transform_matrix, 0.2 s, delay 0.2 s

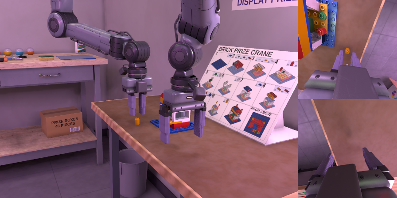R 358 -222 62, 0 0 -100, 96 28 0, 94. L 276 44 48, 0 0 -100, -96 -28 0, 26. Base. Camera 148 -866 332, 18 95 -25, 98 -18 1
right matrix: -0.277 0.961 0.001 0.358 0.961 0.277 0.005 -0.222 0.004 0.002 -1.000 0.062; gripper: 0.094
left matrix: 0.283 -0.959 0.002 0.276 -0.959 -0.283 0.002 0.044 -0.002 -0.003 -1.000 0.048; gripper: 0.026
base: 0.000 0.000 0.000

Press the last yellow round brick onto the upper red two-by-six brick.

left matrix: 0.282 -0.959 0.003 0.276 -0.959 -0.282 0.002 0.044 -0.001 -0.004 -1.000 0.023
